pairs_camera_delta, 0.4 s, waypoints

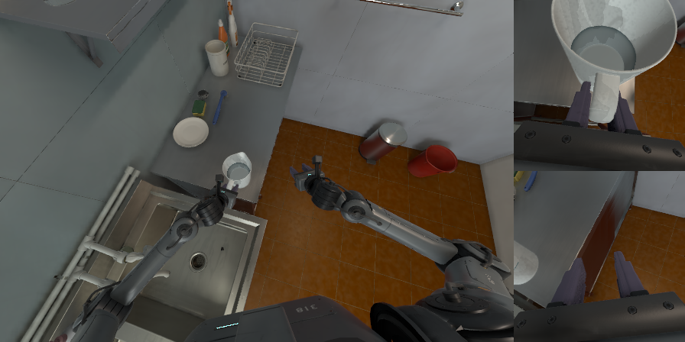R 168 -8 699, -19 -40 90, 96 -25 9, 42. L -105 68 734, 21 -30 93, 95 30 -12, 26. Base. Head -10 69. Camera 1703, 0 -36 -93

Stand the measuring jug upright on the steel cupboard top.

R: position x=+0 y=+0 z=+0 | L: position x=-4 y=-44 z=+43 rotation rx=+1.4 ry=-0.6 rz=-1.7 grip=-26 | base forward=+0 left=+0 turn_left=+0.0
